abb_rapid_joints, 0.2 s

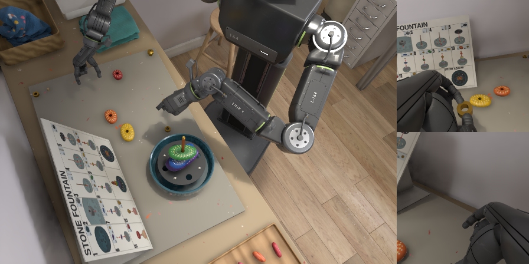R joints 66 95 -92 108 57 -20 68, 471 -449 124, 24 35 -90, 91 -41 8, 43, tips 12 1 105, 13 77 106, 5 37 62, -8 34 55, -18 33 50. L joints 63 18 -76 116 35 -71 92, 430 -133 193, -12 -52 -85, -98 22 0, 9, tips 15 -24 91, 15 -52 92, 5 -37 53, -8 -35 47, -18 -35 43. Torso joints 739. Base. Camera 884 227 1068, -43 -21 -88, -55 83 7
T_ROB_R: MoveAbsJ [66.1,94.8,-91.7,108.1,56.8,-20.2,68.2], vmax, fine, tool0;
T_ROB_R: g_MoveTo 43.3;
T_ROB_R: Set_thumb [12.4,1.1,104.7];
T_ROB_R: Set_index [12.8,77.3,105.6];
T_ROB_R: Set_middle [5.5,36.6,62.0];
T_ROB_R: Set_ring [-8.4,34.0,55.5];
T_ROB_R: Set_little [-18.1,32.9,50.1];
T_ROB_L: MoveAbsJ [62.8,17.6,-75.6,116.4,35.4,-71.0,91.7], vmax, fine, tool0;
T_ROB_L: g_MoveTo 8.5;
T_ROB_L: Set_thumb [15.1,-23.8,90.6];
T_ROB_L: Set_index [14.7,-52.3,91.9];
T_ROB_L: Set_middle [5.4,-37.5,52.9];
T_ROB_L: Set_ring [-8.1,-35.0,47.3];
T_ROB_L: Set_little [-18.2,-34.5,43.1];
Set_torso [739.2];
Set_base [0.0,0.0,0.0];

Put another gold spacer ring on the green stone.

T_ROB_R: MoveAbsJ [66.2,94.8,-91.7,108.1,56.8,-20.3,68.3], vmax, fine, tool0;
T_ROB_R: g_MoveTo 43.2;
T_ROB_R: Set_thumb [12.3,1.2,104.7];
T_ROB_R: Set_index [12.8,78.1,105.3];
T_ROB_R: Set_middle [5.5,36.6,61.3];
T_ROB_R: Set_ring [-8.4,34.1,54.9];
T_ROB_R: Set_little [-18.1,33.0,49.5];
T_ROB_L: MoveAbsJ [69.3,25.6,-68.8,116.5,49.6,-69.9,84.0], vmax, fine, tool0;
T_ROB_L: g_MoveTo 0.0;
T_ROB_L: Set_thumb [14.1,-29.8,87.6];
T_ROB_L: Set_index [15.8,-44.5,88.4];
T_ROB_L: Set_middle [5.4,-37.5,52.8];
T_ROB_L: Set_ring [-9.1,-36.0,46.3];
T_ROB_L: Set_little [-17.9,-34.5,43.0];
